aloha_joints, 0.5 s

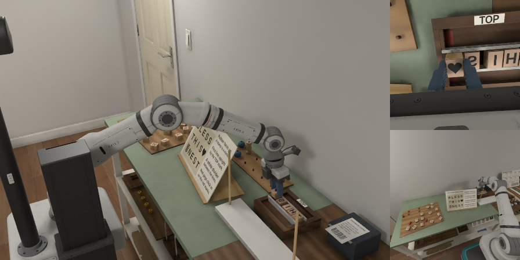R joints 110 59 58 2 57 -20, -187 -693 79, -1 -12 -99, -100 3 0, 27. Torso joints 546. Base. Camera -1184 58 978, 81 -36 -46, -43 -90 -5
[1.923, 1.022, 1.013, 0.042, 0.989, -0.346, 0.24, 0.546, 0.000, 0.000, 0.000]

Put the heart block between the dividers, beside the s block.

[1.922, 1.043, 0.990, 0.032, 1.014, -0.331, 0.00, 0.546, 0.000, 0.000, -0.001]
